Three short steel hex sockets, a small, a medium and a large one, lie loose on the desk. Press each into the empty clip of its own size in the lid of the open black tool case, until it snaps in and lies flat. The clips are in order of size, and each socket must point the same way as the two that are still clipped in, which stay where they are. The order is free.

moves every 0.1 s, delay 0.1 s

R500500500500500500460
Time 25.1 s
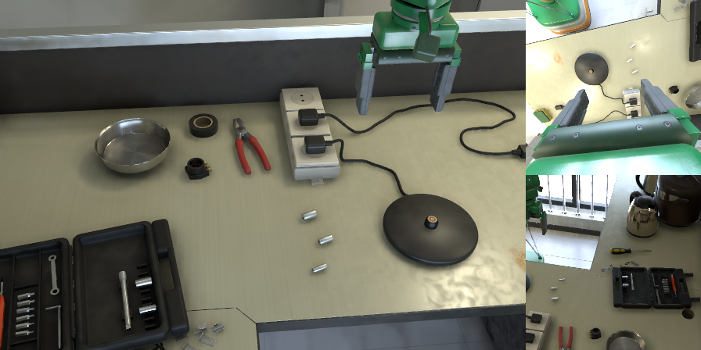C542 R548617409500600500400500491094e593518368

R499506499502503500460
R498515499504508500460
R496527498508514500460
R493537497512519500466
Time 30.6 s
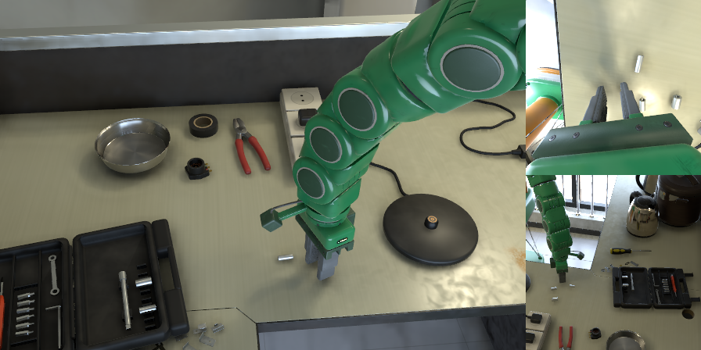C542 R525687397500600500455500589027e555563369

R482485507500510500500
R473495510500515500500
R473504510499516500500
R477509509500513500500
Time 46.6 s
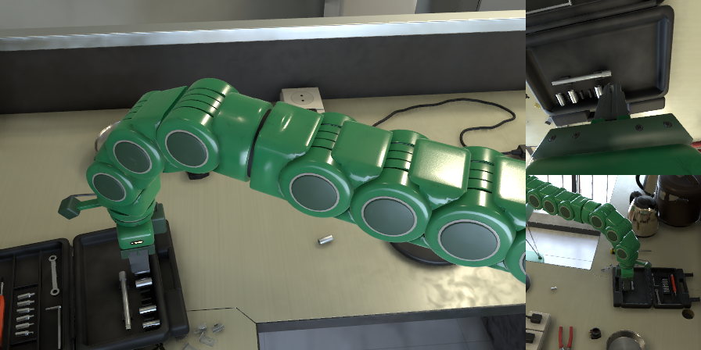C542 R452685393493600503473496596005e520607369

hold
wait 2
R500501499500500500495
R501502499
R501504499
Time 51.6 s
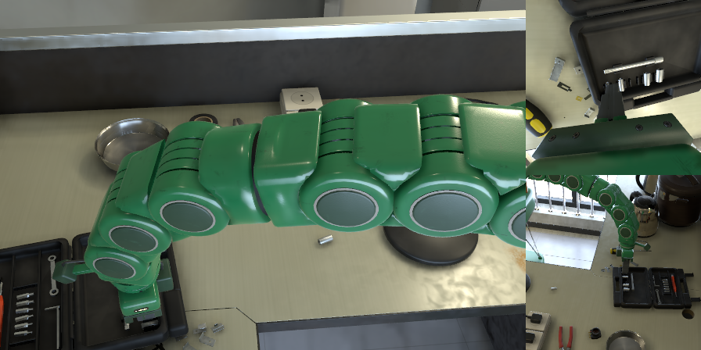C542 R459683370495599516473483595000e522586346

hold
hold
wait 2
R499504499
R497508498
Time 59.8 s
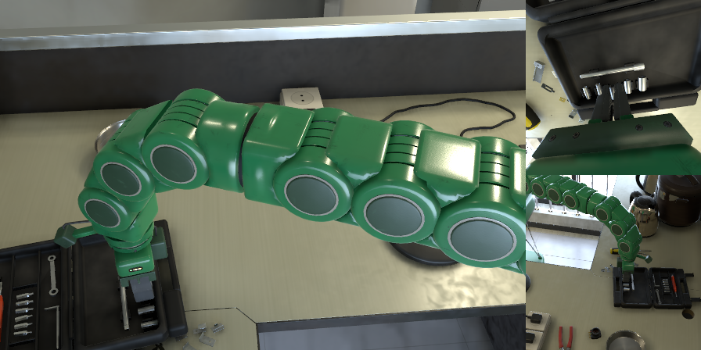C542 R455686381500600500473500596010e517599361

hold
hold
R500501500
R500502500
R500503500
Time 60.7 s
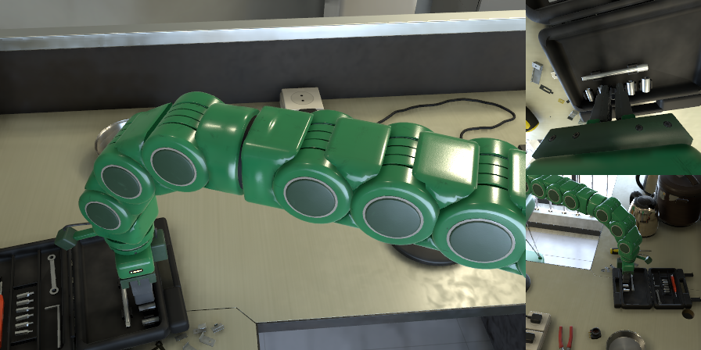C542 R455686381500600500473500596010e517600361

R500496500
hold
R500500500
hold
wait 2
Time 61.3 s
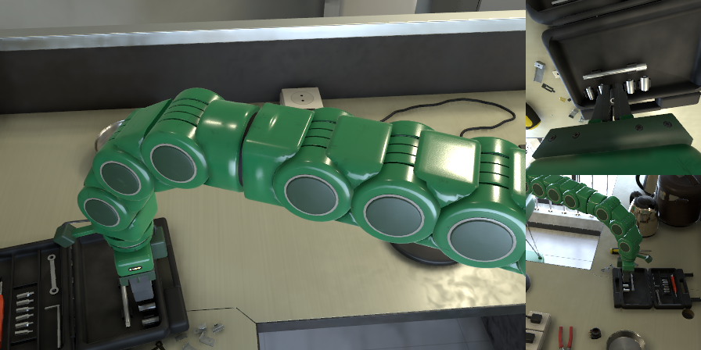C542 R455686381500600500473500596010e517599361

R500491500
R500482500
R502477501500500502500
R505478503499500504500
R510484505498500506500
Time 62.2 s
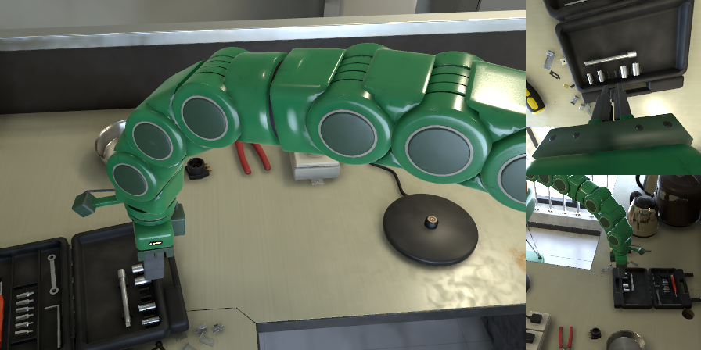C542 R462676384486599496473500596010e530577365

R522502511497500511500
R522501511496500512500
R523503511496500513500
R526503513496500515500e536491525
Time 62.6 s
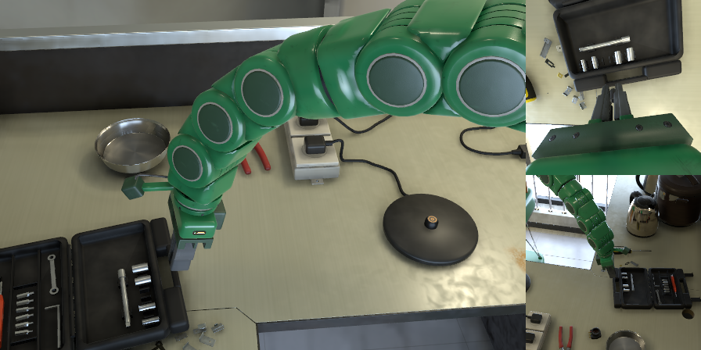C542 R473677389466594490473500596010e543570373

R529503515495500516500e542496532
R528504515495500516500e543502534
R526504515496500514500e543508534
R521508509497499512500e539516531
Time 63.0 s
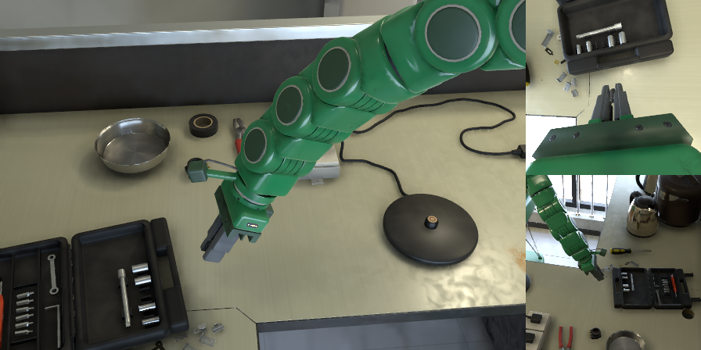C542 R484678395447584485474500597010e562571388

R515511508498499510500
R510516505498500508500
R506518502498500506500
R503517501498500504500
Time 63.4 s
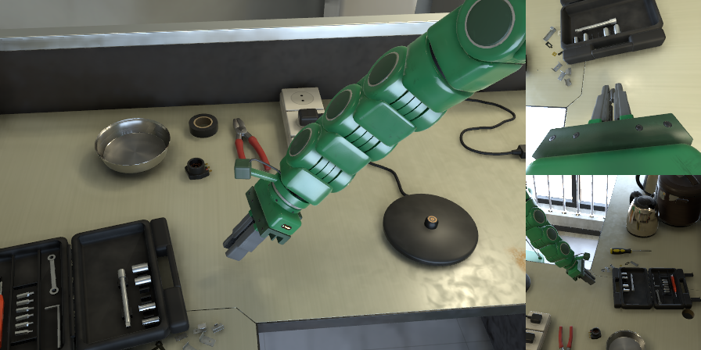C542 R490684398436575483474500596010e574582396

R501513500499500503500
R501508500
R500503500
hold
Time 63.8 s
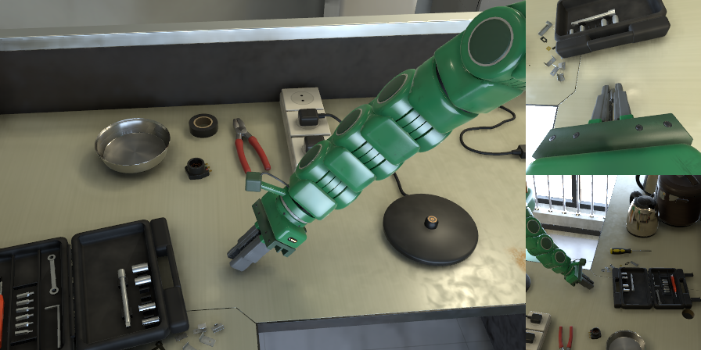C542 R490689398433572482474500596010e575587398

hold
hold
hold
R500499500500500500505
hold
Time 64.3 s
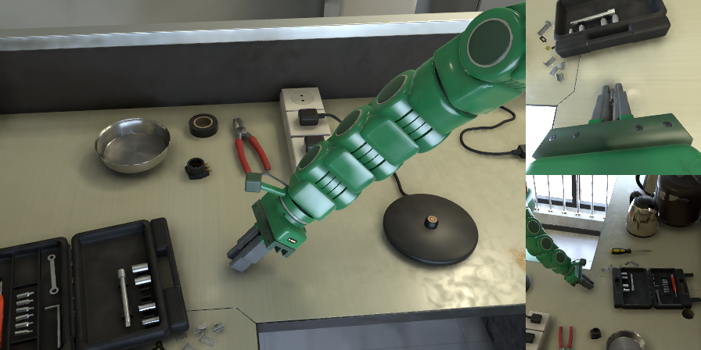C542 R490689398433572482474500596013e575587397

hold
hold
hold
hold
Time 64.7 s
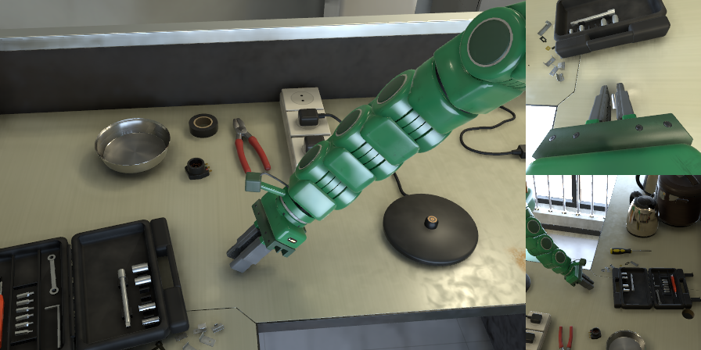C542 R490689398433572482474500596015e575587397

hold
hold
R500500500500500500515
hold
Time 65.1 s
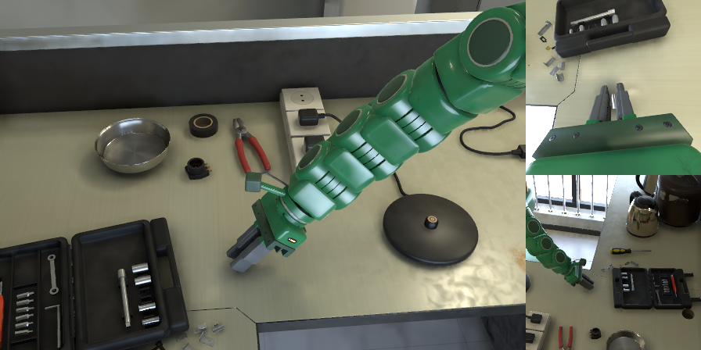C542 R490689398433572482474500596030e575587397

hold
hold
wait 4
R501499500502499495500
R502499500503499489500e478479490
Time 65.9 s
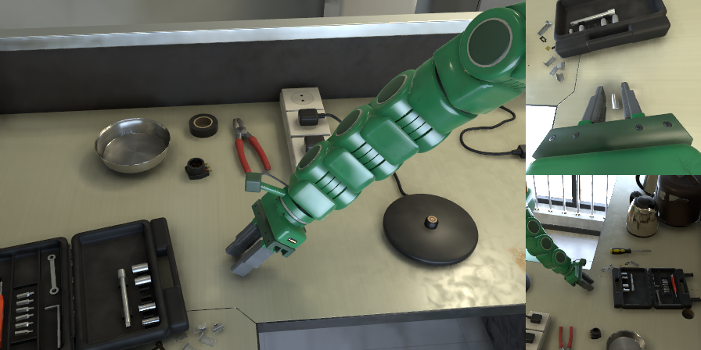C542 R490689398435574482473500596030e573585397

R503500500504500485500e471476484
R503500501504501484500e469478480
R504500501505500484500e469481478
R504500502505500483500e468485476
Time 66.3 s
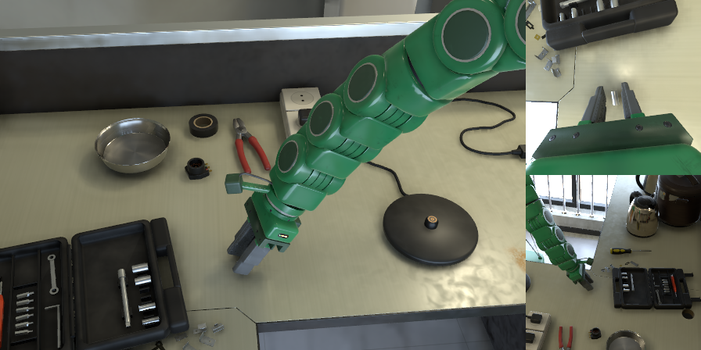C542 R492689398457589488473500596030e560576389

R503501502505500482500e467491475
R503502501505500481500e468497476
R505505500506500479500e469504477
R506506498507501476500e467510478
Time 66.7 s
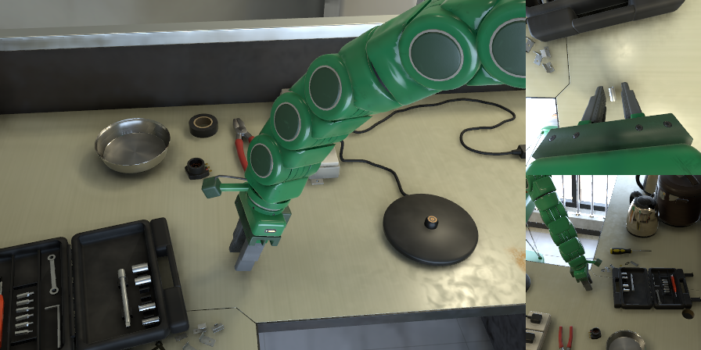C542 R493690399483598495473500596030e547574379

R504505499506501480500e473512485
R502501502504501488500e484509493
R506505501503500489500e487511493
Re490511493
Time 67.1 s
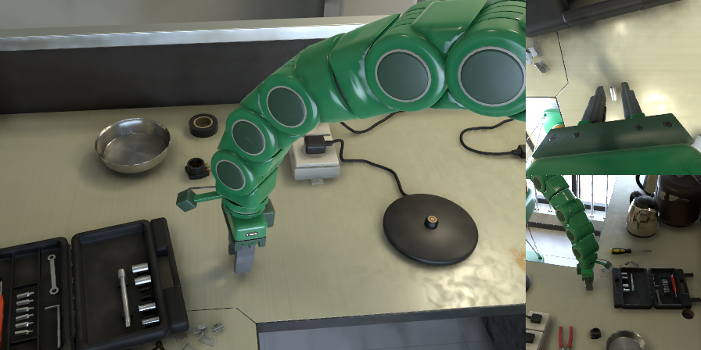C542 R493690399497600499473500596030e540577375

hold
R501502500
hold
hold
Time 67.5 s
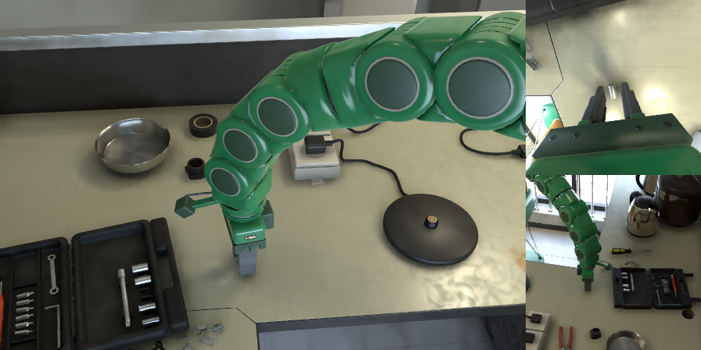C542 R494691400500600500473500596030e539579374

hold
R499500499
R498500499500500500478
R498500499
hold
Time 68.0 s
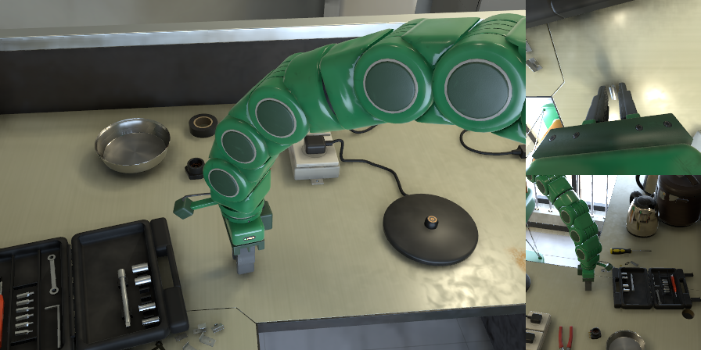C542 R493691399500600500473500596011e539579374

hold
hold
R500500500500500500497
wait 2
R500490500
R499479499
R493471496
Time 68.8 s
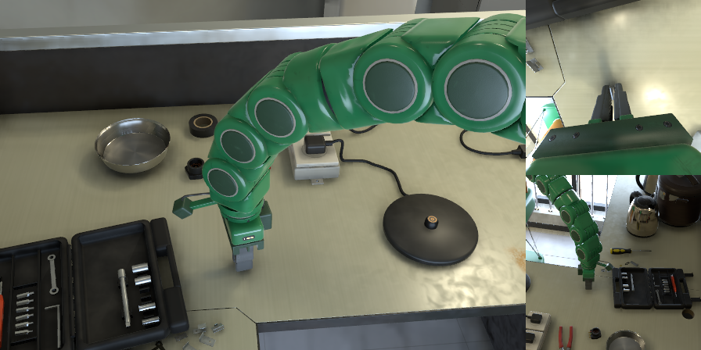C542 R493686399500600500473500596010e540576373

R485470493
R471478488
R459487483
R454496479
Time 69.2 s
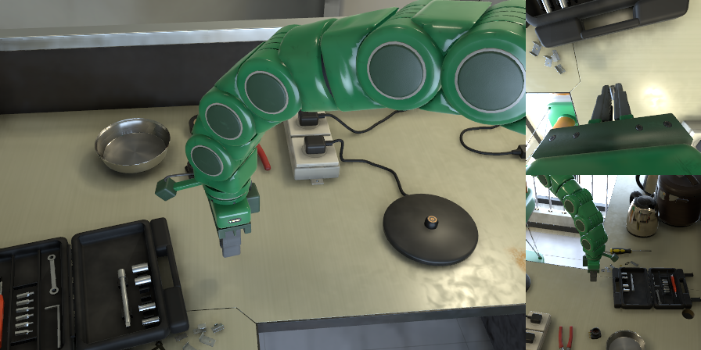C542 R484677395500600500473500596010e534574367

R453499479500499500500
R454499480
R458500482
R467503485
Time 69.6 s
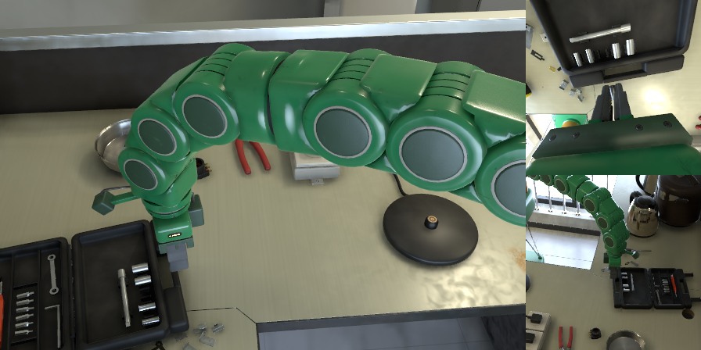C542 R462676385501600500472500596010e521587359

R477508489
R486515494
R494519497
R498518500
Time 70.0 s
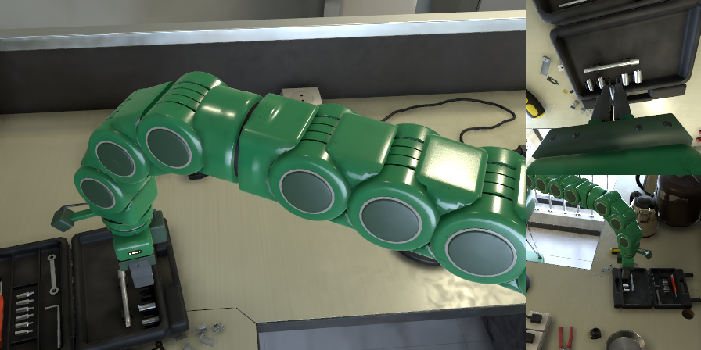C542 R455682382501600500472500596010e516598357

R501513500
R501508500
hold
hold
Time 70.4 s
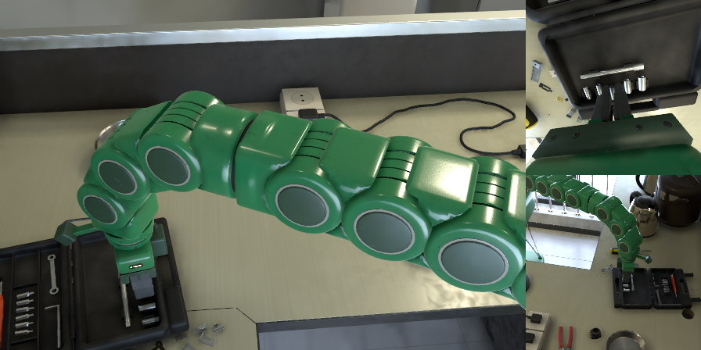C542 R455686382500600500472500596010e516600357

hold
hold
R500502501
R500504501500499500503
R500501500
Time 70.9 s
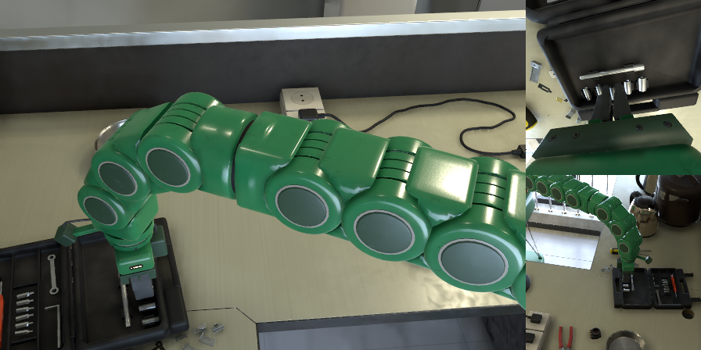C542 R455687382500600500472500596011e516601357

R500495499500500500496
R500494500
R500496500
hold
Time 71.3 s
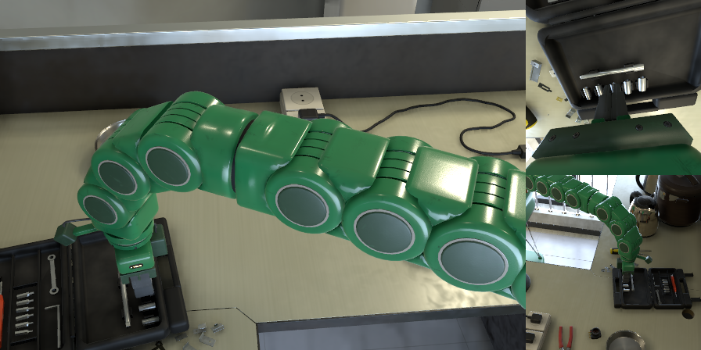C542 R455686382500600500472500596004e516600357

R500500500
hold
hold
hold
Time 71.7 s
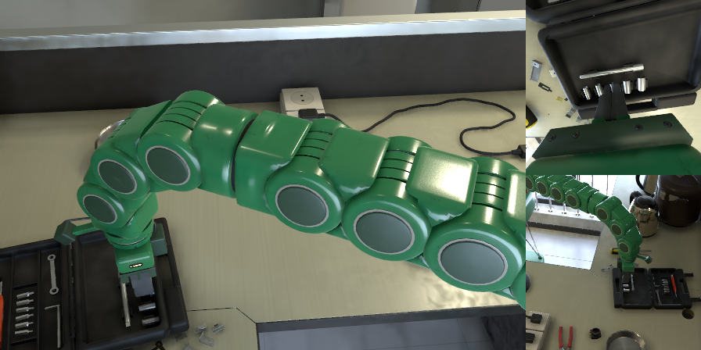C542 R455686382500600500472500596004e516600357

R500502500500500500495
R500504500
R500505500
R500506500
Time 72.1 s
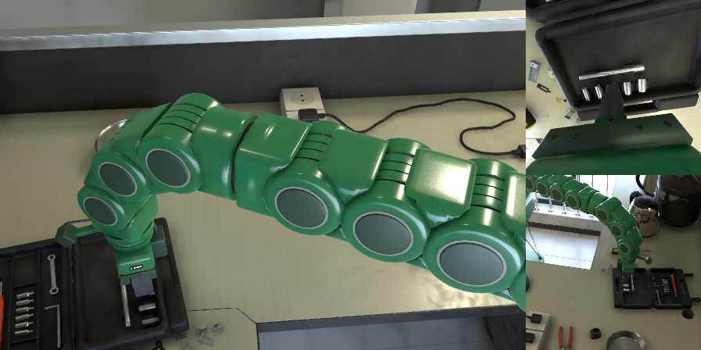C542 R455687382500600500472500596000e516601357

R500507500
R500509499
R500511499
R500513499
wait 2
R500504499
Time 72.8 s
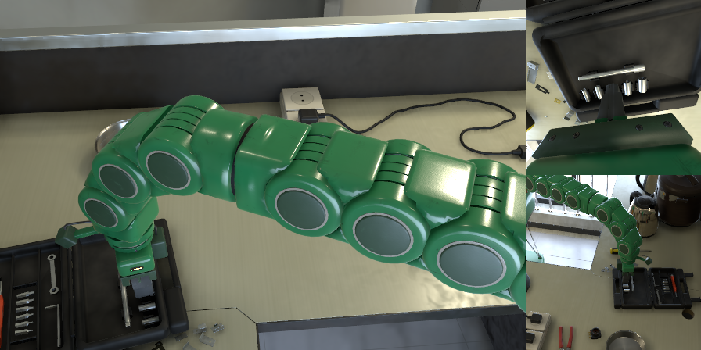C542 R455687382500600500472500596000e516602357

R500495500
R498490505500500501500
R496489512501500503500
R493494521502500504500
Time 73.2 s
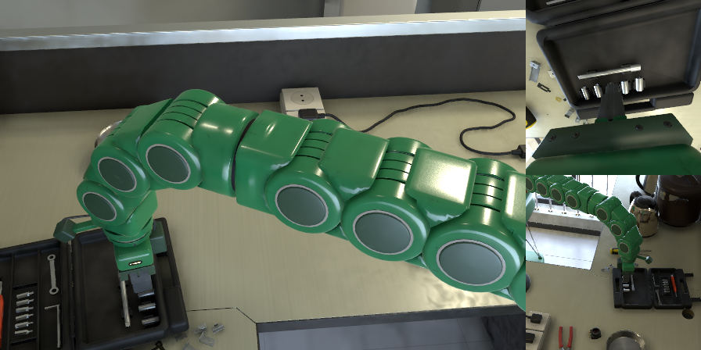C542 R454684385499600501472499596000e516600359

R492498526502500505500
R494501522502500504500
R496500515501500503500
R497500507
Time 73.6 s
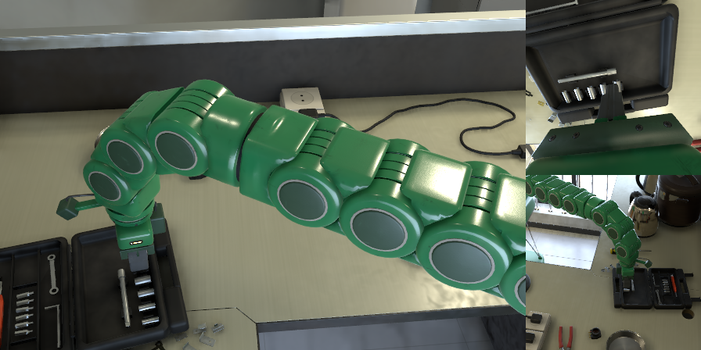C542 R451684394493600503472495596000e517605363

hold
hold
hold
hold
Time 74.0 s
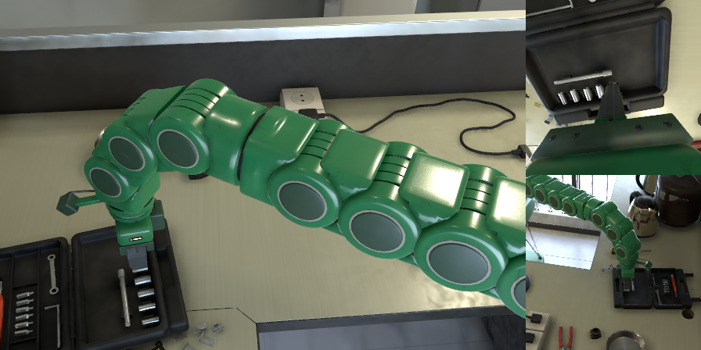C542 R451684394493600503472495596000e517605364

R500504500
R499508500
R499508500
R500506500
hold
